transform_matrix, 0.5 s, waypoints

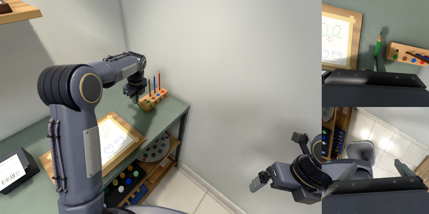R 241 -271 165, 0 0 -100, 0 -100 0, 110. L 568 253 117, 7 14 -99, 92 -40 1, 6. Base. Camera 52 16 627, 69 14 -71, 20 -98 0
right matrix: 1.000 0.000 -0.003 0.241 0.000 -1.000 -0.001 -0.271 -0.003 0.001 -1.000 0.165; gripper: 0.110
left matrix: 0.390 0.919 0.066 0.568 0.908 -0.395 0.140 0.253 0.155 0.005 -0.988 0.117; gripper: 0.006
base: 0.000 0.000 0.000

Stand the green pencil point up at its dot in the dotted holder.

right matrix: 1.000 0.000 -0.001 0.241 0.000 -1.000 0.000 -0.271 -0.001 0.000 -1.000 0.165
left matrix: 0.494 0.764 0.415 0.582 0.581 -0.645 0.495 0.231 0.647 -0.003 -0.763 0.156; gripper: 0.005
